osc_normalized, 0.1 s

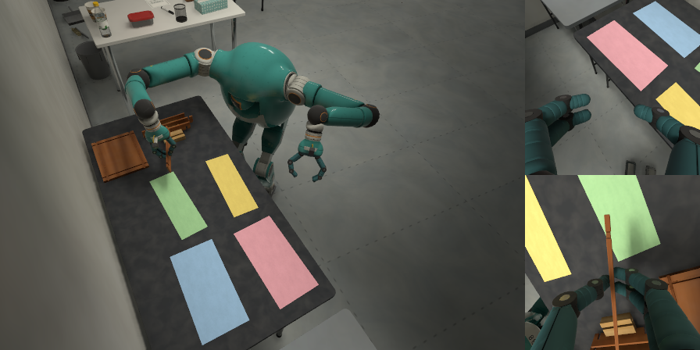R 576 -147 123, -5 16 -99, 56 -81 -16, 0, tips 0 -9 145, 12 7 146, -12 7 146. L 498 422 188, 57 11 -82, 20 -98 0, 56, tips 0 37 134, 12 -36 136, -12 -36 136. Base. Camera 1263 549 1136, -58 -23 -78, -41 91 4

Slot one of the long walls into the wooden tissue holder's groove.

[-0.008, -0.142, -0.013, -0.043, -0.022, 0.046, 1.00, 0.000, 0.000, 0.000, 0.000, 0.000, 0.000, 0.000, 0.000, 0.000, 0.000, 0.000, 0.000, 0.000, 0.000, 0.000, 0.12, 0.000, 0.000, 0.000, 0.000, 0.000, 0.000, 0.000, 0.000, 0.000, 0.000, 0.000, 0.000]
